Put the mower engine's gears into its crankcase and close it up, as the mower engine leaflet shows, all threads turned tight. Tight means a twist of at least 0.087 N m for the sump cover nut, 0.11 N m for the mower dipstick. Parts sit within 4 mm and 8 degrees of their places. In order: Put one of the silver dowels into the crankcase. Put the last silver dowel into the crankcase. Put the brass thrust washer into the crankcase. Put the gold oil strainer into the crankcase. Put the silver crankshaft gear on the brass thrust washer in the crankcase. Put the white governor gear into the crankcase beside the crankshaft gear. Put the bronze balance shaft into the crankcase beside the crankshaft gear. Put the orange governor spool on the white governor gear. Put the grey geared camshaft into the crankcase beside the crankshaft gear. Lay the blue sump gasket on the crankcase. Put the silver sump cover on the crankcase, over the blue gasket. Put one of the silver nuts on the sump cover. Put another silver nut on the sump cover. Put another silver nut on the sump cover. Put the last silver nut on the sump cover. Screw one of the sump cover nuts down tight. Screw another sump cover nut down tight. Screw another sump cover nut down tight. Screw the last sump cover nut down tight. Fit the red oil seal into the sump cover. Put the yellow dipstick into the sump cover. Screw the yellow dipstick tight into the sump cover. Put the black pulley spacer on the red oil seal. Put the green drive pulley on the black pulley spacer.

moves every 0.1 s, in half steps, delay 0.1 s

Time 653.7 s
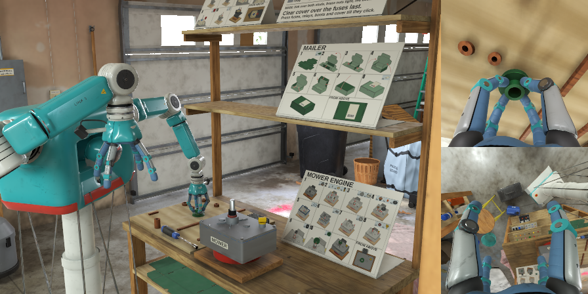C512 R445564494500600500532500595126t500427623i572500623m500572623r428500623e390543460 L471674739499600501596501527029t500521623i521500623m500479624r479500623e442555739

L500480500t500479488r531500480
L501448496m500528482
L509428474500502500500
L519424435500504500500
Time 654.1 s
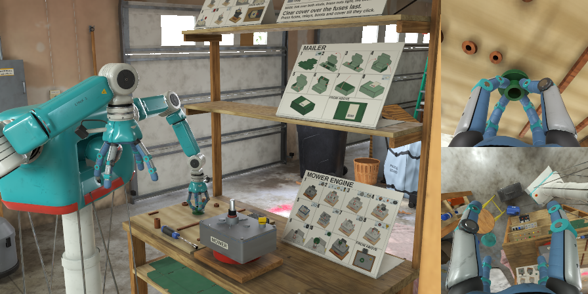C512 R445564494500600500532500595126t500427623i572500623m500572623r428500623e390543460 L472670739499600501596501527025t500519622i519500622m500481622r481500623e441551739

L528430406500506500500
L533436393500508500500
L535438391500510500500
L535438391498510500500
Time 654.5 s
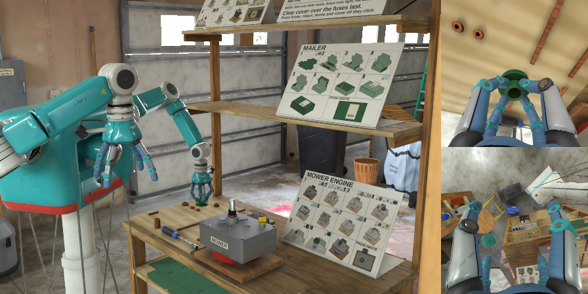C512 R445564494500600500532500595126t500427623i572500623m500572623r428500623e390543460 L478655721499600501597501523025t500519622i519500622m500481622r481500623e440542738

L533440391498510500500
L533440391500512500500
L533440391500512500500
L533440391500512500500
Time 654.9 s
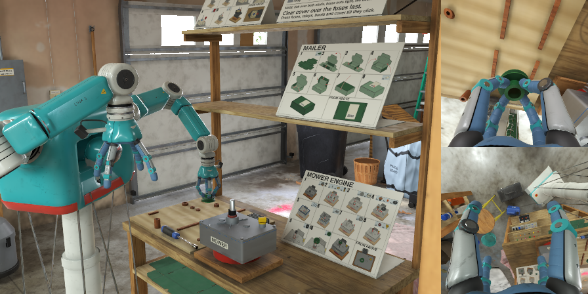C512 R445564494500600500532500595126t500427623i572500623m500572623r428500623e390543460 L486643697499600501599501515025t500519622i519500622m500481622r481500623e446544736

L533440391500512500500
L533440391498512500500
Re500502500 L533440393498512500500e566520446
L535440391500512500500e570514435
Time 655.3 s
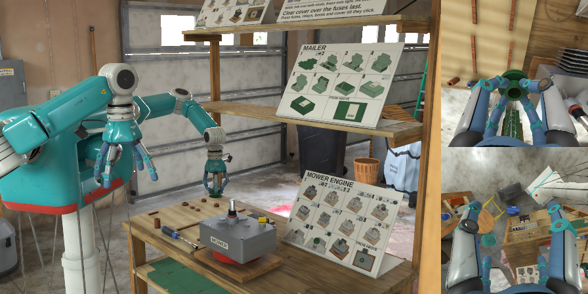C512 R445564494500600500532500595126t500427623i572500623m500572623r428500623e390543460 L495630673499600501600501506025t500519622i519500622m500481622r481500623e458550729

L535438391500512500500
L533440393500510500500
L531446394500508500500
L530456396500506498500
